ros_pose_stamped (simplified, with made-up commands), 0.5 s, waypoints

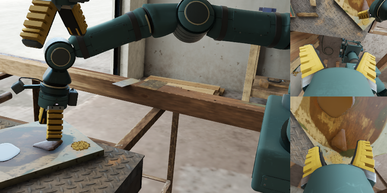R 676 187 865, 11 12 -99, 73 -68 0, 73. L 535 339 1131, 0 0 -100, 0 -100 0, 87. Camera 178 839 1254, 33 -88 -34, -93 -37 5
right_pose: {position: {x: 0.6757, y: 0.1874, z: 0.8645}, orientation: {x: -0.913, y: -0.399, z: -0.073, w: 0.031}}
right_gripper: {position: 0.0733}
left_pose: {position: {x: 0.5348, y: 0.3386, z: 1.1308}, orientation: {x: 1.000, y: 0.000, z: 0.000, w: 0.000}}
left_gripper: {position: 0.0870}

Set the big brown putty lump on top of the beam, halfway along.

right_pose: {position: {x: 0.6748, y: 0.1870, z: 0.8470}, orientation: {x: -0.915, y: -0.395, z: -0.074, w: 0.031}}
right_gripper: {position: 0.0724}
left_pose: {position: {x: 0.5349, y: 0.3386, z: 1.1307}, orientation: {x: 1.000, y: 0.000, z: 0.000, w: 0.000}}
